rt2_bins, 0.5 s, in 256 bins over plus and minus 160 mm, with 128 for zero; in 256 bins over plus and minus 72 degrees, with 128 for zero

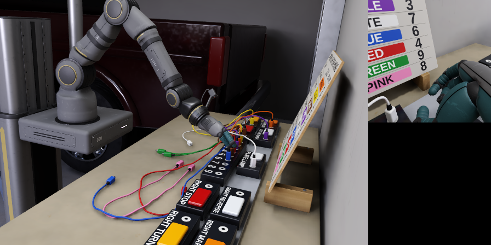R 616 -25 105, 63 35 -69, 52 -85 4, 11, tips 15 22 90, 14 56 91, 5 37 61. Base. Camera 777 -897 432, -33 90 -29, 93 36 6

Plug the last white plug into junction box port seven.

0 93 157 167 90 144 157 219 128 128 128 128 128 128 128 128 128 128 128 128
